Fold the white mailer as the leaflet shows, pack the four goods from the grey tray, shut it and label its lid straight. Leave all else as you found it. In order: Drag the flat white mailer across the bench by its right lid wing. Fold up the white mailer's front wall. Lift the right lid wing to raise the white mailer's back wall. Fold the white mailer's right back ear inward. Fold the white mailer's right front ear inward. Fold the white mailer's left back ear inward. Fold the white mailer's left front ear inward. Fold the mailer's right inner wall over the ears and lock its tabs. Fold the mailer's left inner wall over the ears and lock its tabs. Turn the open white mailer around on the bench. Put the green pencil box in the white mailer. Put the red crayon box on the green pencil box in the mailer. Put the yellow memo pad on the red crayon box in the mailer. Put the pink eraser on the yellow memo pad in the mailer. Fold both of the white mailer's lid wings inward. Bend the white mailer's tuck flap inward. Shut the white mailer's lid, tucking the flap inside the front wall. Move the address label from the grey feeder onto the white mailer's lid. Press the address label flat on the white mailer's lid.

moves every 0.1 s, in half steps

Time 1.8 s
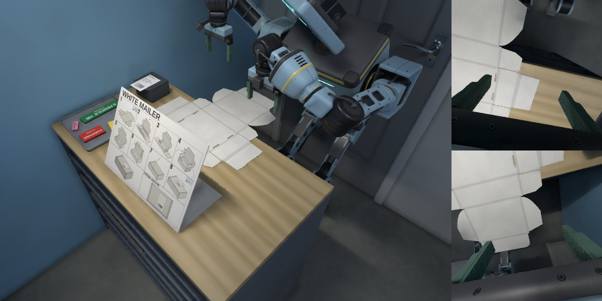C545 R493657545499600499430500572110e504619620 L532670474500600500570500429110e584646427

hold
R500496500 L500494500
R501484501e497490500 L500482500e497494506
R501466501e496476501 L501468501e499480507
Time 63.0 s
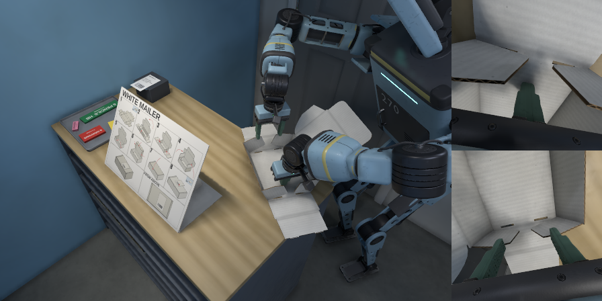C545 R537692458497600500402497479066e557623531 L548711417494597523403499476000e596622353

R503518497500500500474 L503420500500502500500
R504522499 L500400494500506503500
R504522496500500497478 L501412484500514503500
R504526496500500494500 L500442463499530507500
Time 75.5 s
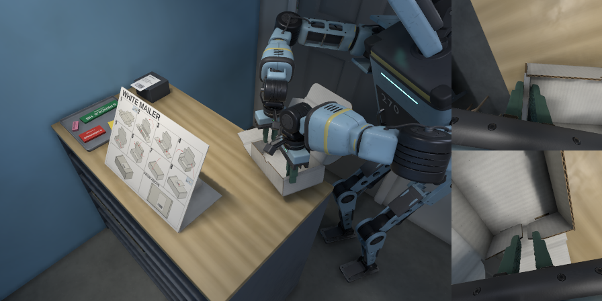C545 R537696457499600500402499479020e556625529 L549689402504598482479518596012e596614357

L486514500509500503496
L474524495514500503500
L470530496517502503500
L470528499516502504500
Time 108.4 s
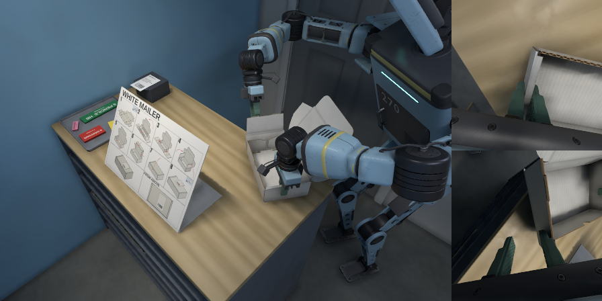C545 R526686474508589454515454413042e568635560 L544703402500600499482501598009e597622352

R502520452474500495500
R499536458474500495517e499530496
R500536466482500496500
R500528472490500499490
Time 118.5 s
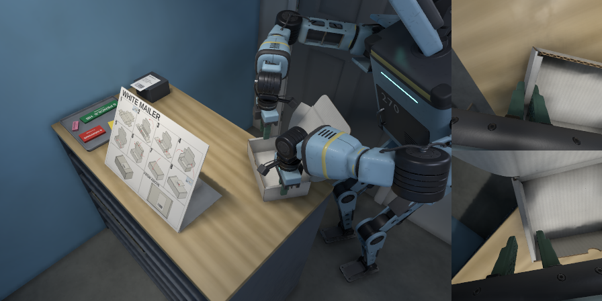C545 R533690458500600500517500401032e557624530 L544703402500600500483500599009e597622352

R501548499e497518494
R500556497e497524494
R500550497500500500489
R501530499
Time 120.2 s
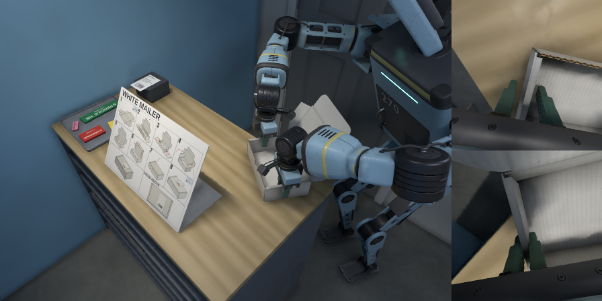C545 R533702458500600500517500401009e556629528 L544703402500600500483500599032e597622352

hold
R500500500500500500500 L500494500
L501458499
L503420491500496500500
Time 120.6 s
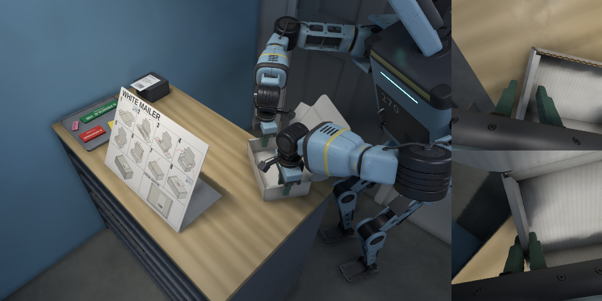C545 R533702458500600500517500401009e556629528 L544697402500600500483500599032e598621351

L505418469500484500503
L511440440501470499507
L516466409501452499500
L520482388500440500504e556480437
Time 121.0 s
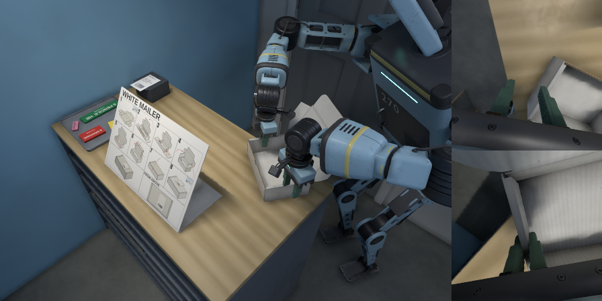C545 R533702458500600500517500401009e556629528 L547686386500600500456499590043e605614342

L522490379499436499500
R500498500 L522488377500434500504
R501482499500502500500 L522490377501434499500
R506466497501506501500 L522490377501436499504
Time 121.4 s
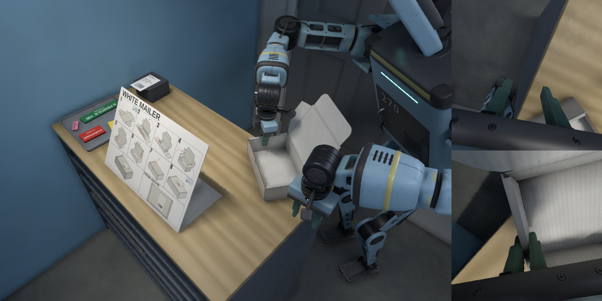C545 R533700458500600500516500401009e556628529 L551684363500600501422499562047e619612329

R520468488500522500500 L522490377500436500500
R535478478500538500500 L521490375499434499505e552500467
R545488471500546500500 L521490378499434499500e545500474
R545494471499548499500 L521490387500440500500e539504477
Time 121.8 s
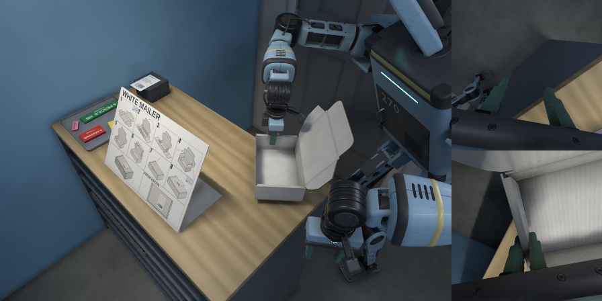C545 R541695453500600501486501401009e556625526 L557681332500600500401500511056e631613320

R531498483499530499500e499510496 L513494429500464500500
R510496493e499528504
Re499542507 L499500501
R497500500e500544508
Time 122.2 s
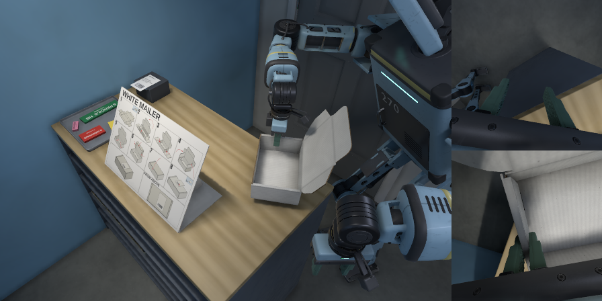C545 R543695451501600500478500402009e556630526 L558680326500600500400500501056e634613319

R503500497499504501500e500542503 L500500494500498500504
R520498486499522501500e498528490 L508496452500474500500
R539498474500544500500 L516492409500452500500
R546496467500552500500 L515494428500462500500
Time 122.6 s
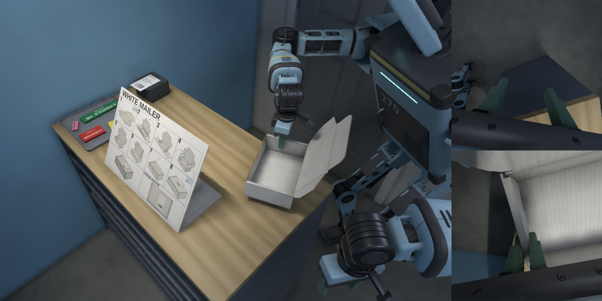C545 R549695447500600501456500410009e555636524 L560679314500600500402500478060e636614317

R546498467500554500500 L507500473
R543500467497554500500
R542500466497554500500
R541500464500554500500e500498463
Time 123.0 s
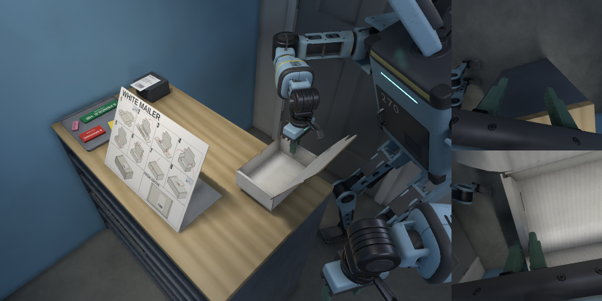C545 R557694441500600500427500432009e555637517 L560679313500600500403500476060e637615317

R538500464500554500500e499496460
R532500464499554501500
R529500464499556501500 L500500500
R526498461499556501500
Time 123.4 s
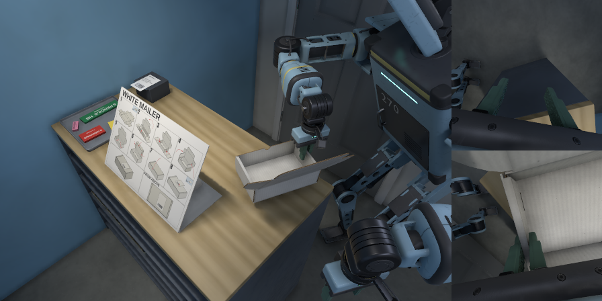C545 R565694432500600500404500473009e555637508 L560679313500600500403500476060e637615317

R525500460497554500500
R522500460499554501500
R518500459499554501500e507498459
R515500459499554501500e508496457
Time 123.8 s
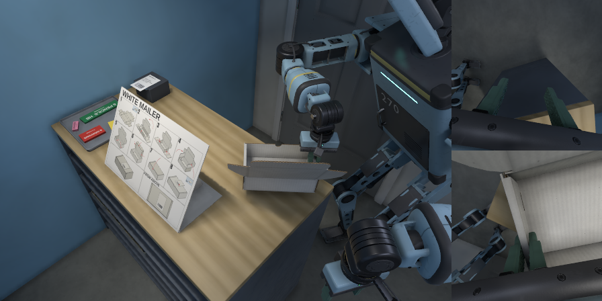C545 R570695423500600500401500515009e556638499 L560679313500600500403500476060e637615317

R512498459499556501500e509500456
R508500457499556501500e511502457
R506500456499554501500
R504498456499554501500
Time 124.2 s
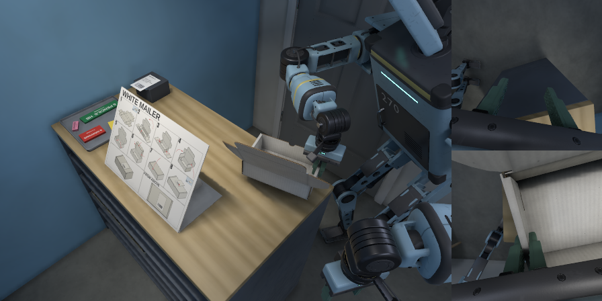C545 R572695414500600500413500550009e559639490 L560679313500600500403500476060e637615317

R502498455499554501500
R499500455499552501500
R498500456499552501500
R497500458499550501500e516496460
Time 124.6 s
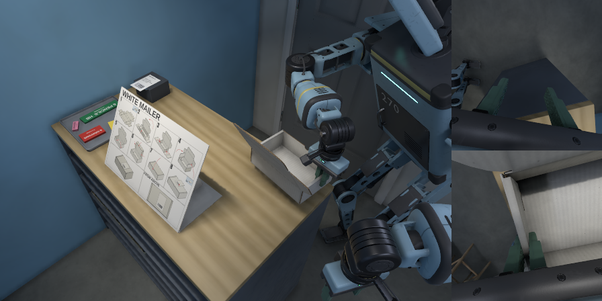C545 R572695405500600500441500581009e562640481 L560679313500600500403500476060e637615317

R495500459499546501500e518496459
R494498460500546500500e519498460
R494498460500546500500e521498462
R492500462500544503500e522498460
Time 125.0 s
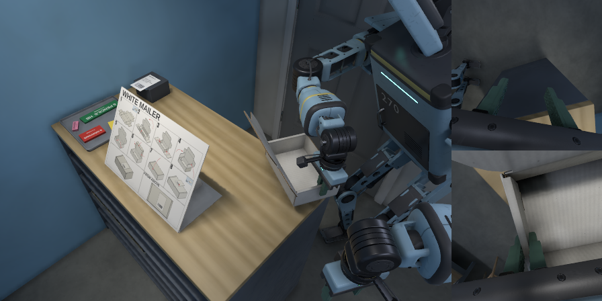C545 R570694396501600500474500596009e566639472 L560679313500600500403500476060e637615317

R492500462500542503500e524500462
R495500476499526501500e514498477
hold
hold
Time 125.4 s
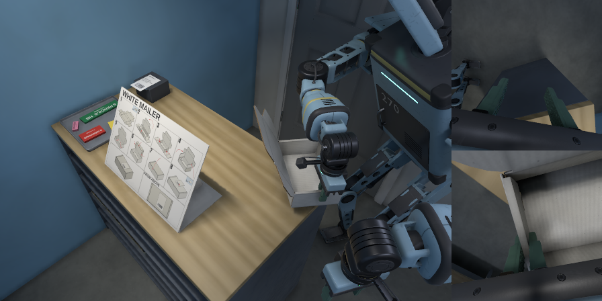C545 R569695390500600499494501600009e569639467 L560679313500600500403500476060e637615317

hold
hold
R500498500503502500500 B500499501
B501497502
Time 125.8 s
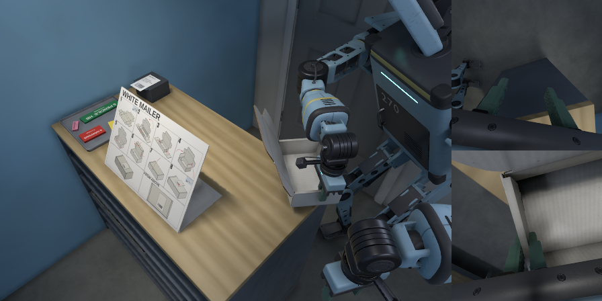C545 R569695390500600500494500600009e569639467 L560679312500600500403500476060e637615317

R500500500500500500500 B501494504
R499500501 B501492506
B502490508
B502488509
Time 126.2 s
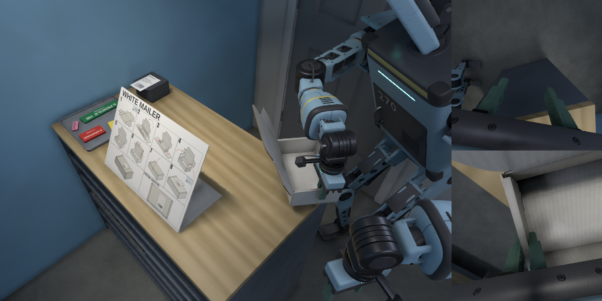C545 R569694392500600500492500600009e568639469 L562679314500600500404500474060e638615320

R500500500 L500500500 B503485511
B503483513
B503481514
B504479515
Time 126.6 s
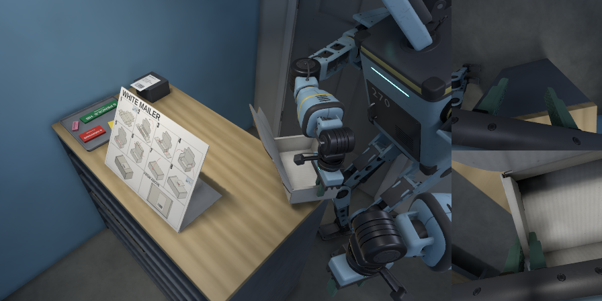C545 R569695395500600500488500599009e564639471 L564679317500600500405500470060e640615325

B505477517
B505475519
B505473520
B505471521
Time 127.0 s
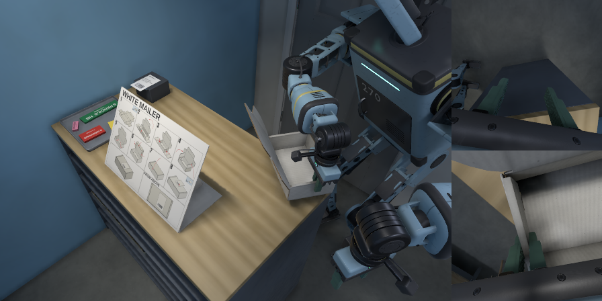C545 R567695399500600500483500599009e559639475 L567679321500600500406500465060e643615334

B506470523
B506468524
B506467525
B507466525
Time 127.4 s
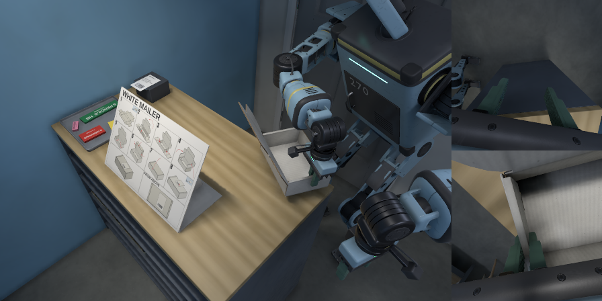C545 R565695405500600500475500597009e552639480 L572679327500600500410500457060e646615345

B507465526
B507464527
B507463528
B507462528
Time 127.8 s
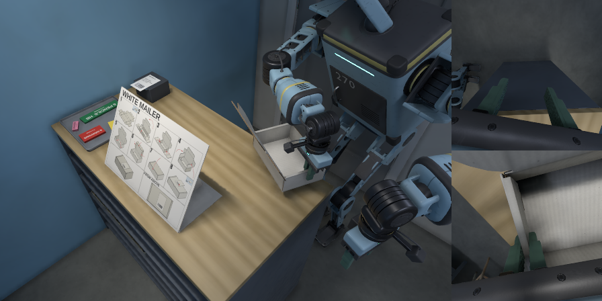C545 R563695412500600500467500594009e543639485 L576679334500600500413500450060e648615358

B508461529
B508461529
B508461529
B508460530
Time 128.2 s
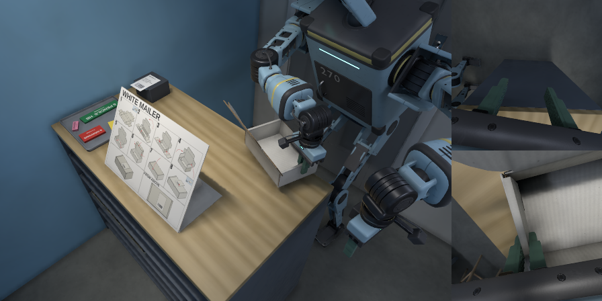C545 R560695417500600500460500591009e533639489 L578679341500600500418500443060e649615372

B508460530
B508461529
B508461529
B507461529
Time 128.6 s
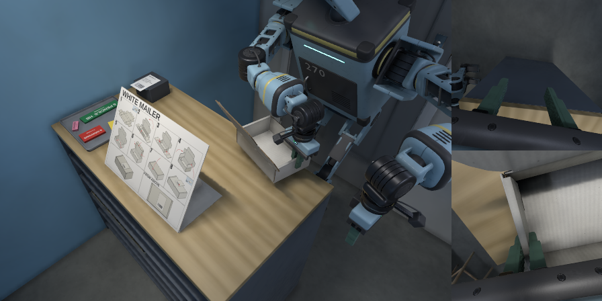C545 R555695424500600500450500587009e522639492 L582679350500600500424500435060e648615387

B507462529
B507463528
B507463527
B507464527
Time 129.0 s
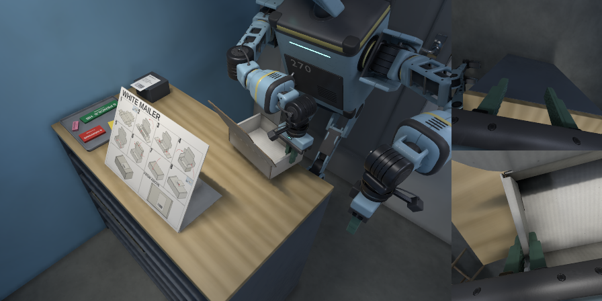C545 R551695430500600500443500582009e513639495 L584679358500600500430500429060e647615400

B507466526
B507467525
B506468524
B506469523
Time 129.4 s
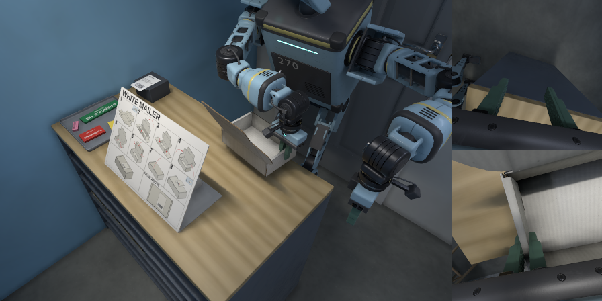C545 R547695434500600500437500578009e503639496 L585679365500600500435500424060e645615412

B506471521
B505472520
B505474519
B504476518
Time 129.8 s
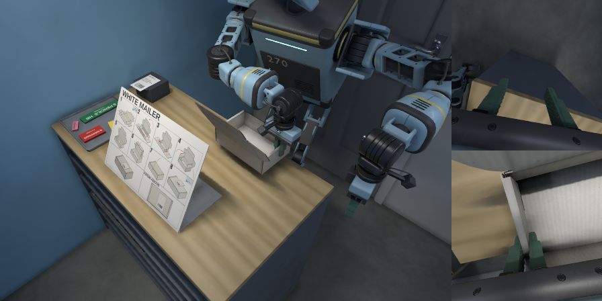C545 R543694437500600500432500574009e496639497 L585679371500600500440500420060e642615422

B504479517
B504481515
B503482513
B503484511
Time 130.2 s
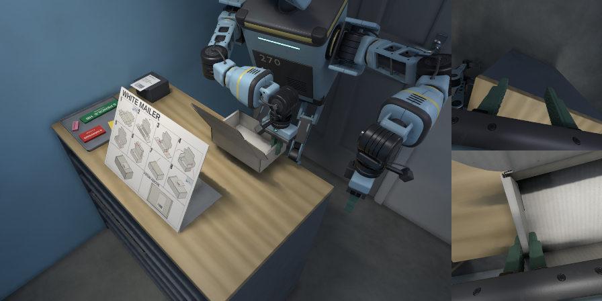C545 R541695439500600500429500571009e490639497 L586679375500600500444500417060e640615429

B502486510
B502489508
B502492507
B501494505
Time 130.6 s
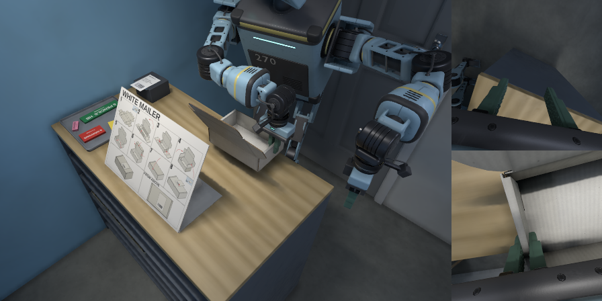C545 R539695441500600500427500569009e487639497 L586679378500600500446500416060e639615433

B500496503
hold
hold
hold
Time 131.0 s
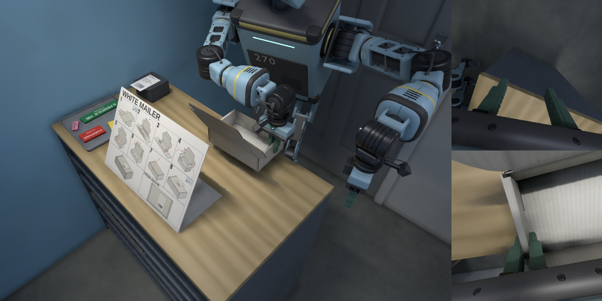C545 R539695441500600500427500569009e486639497 L586679378500600500446500416060e638615434

hold
hold
R492518506 L482496507492528500500
R486536509500498500500 L463494512483554500500
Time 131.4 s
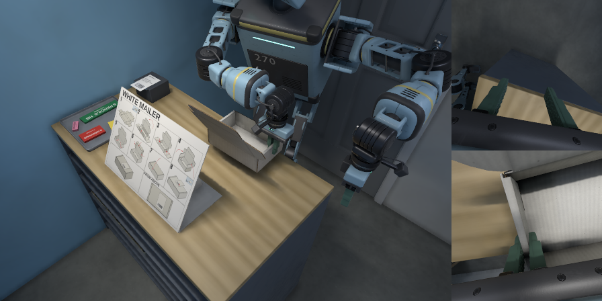C545 R538697442500600500427500568009e486640497 L583679379500600496434497425060e639614434

R490536507 L456492513480564500500
R496526501 L456490513482564502500
R500514500 L459490513482564502500
L458492515482564502500e503492503
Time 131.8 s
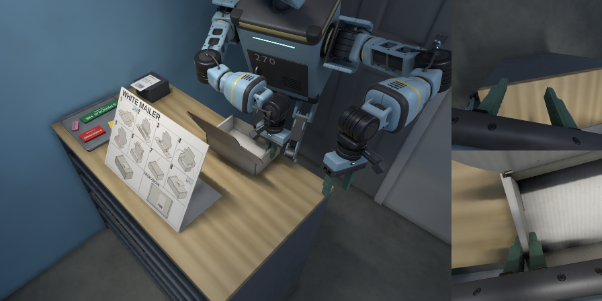C545 R537702442500600500427500568009e484643498 L574677382493598483407488466060e640614435

L455492515483564500500
L455490515482564499500
L455490515480564500500
L456492516482562502500
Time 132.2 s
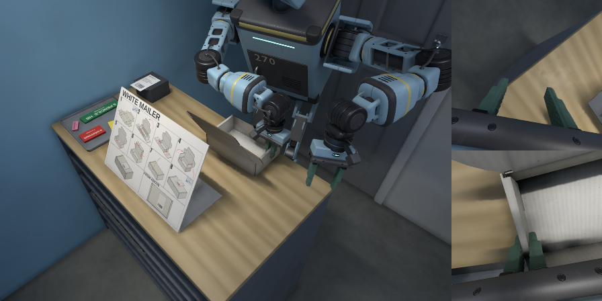C545 R537702442500600500427500568009e484643498 L565675385485596476401487510060e641613435

L455492518483562503500
L455492518483564503500
L454490519486564506500e503504500
L454492522490564510503e501508499
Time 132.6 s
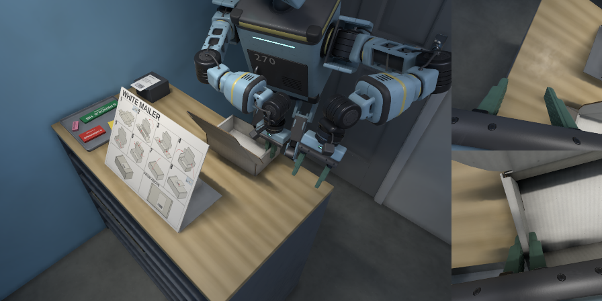C545 R537702442500600500427500568009e484643498 L553673389468592477422488561060e641615435

L452490523495564514500e501510499
L452490523497564517500
L452488523499564518500
L455490526502564518500
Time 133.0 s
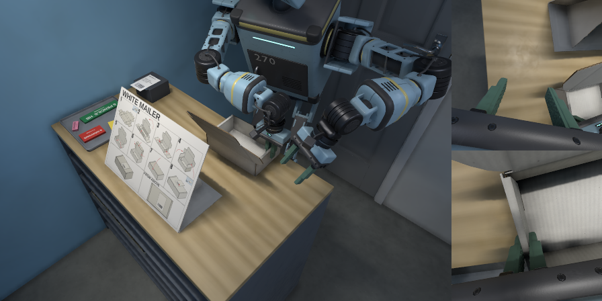C545 R537702442500600500427500568009e484643498 L544671394451587493456482588063e639618433

L455490526502564518500
L457490527500564520500
L458490529500564520500
L458490529500566520500
